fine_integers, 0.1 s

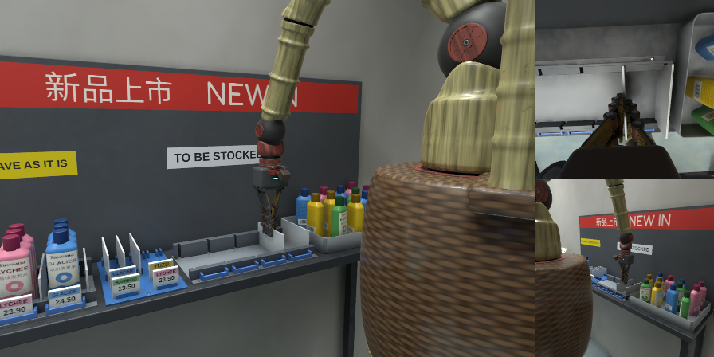R 540 -135 66, 0 0 -100, -42 -91 0, 3. Base. Camera -35 662 368, 58 -80 -16, -81 -59 0
53984,-13535,6575,30688,-6686,-14,264,0,0,0

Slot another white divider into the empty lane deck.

53987,-13482,6616,30689,-6685,-33,1464,-12,-21,0
